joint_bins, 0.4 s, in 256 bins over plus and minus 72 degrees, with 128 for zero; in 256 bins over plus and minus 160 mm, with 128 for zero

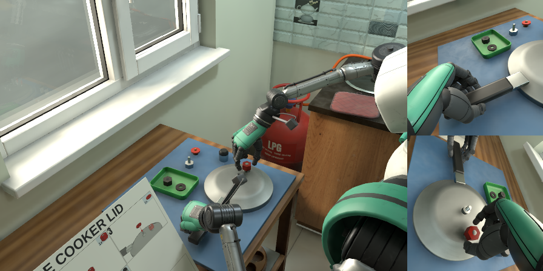R joints 110 49 -114 101 110 -39 -26, 516 -101 72, 0 -1 -100, 40 92 -1, 23, tips 15 20 125, 15 73 125, 6 43 74, -10 40 66, -22 39 59. L joints 14 40 -17 128 30 -71 53, 477 145 45, 9 -40 -91, -99 -12 -4, 26, tips 16 -25 124, 22 -66 125, 4 -66 125, -12 -65 122, -27 -65 109. Torso joints 229. Base. Camera -2 690 819, 54 -62 -56, -76 -64 -3

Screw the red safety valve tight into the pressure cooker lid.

110 108 150 88 155 73 40 61 128 128 128 128 128 128 128 128 128 128 128 128 128 128 128 128 128 128 128 128 128 128 29 128 128 128 128 128 128 128 128 128 128 128 128 127 127 128 128 128 128 128
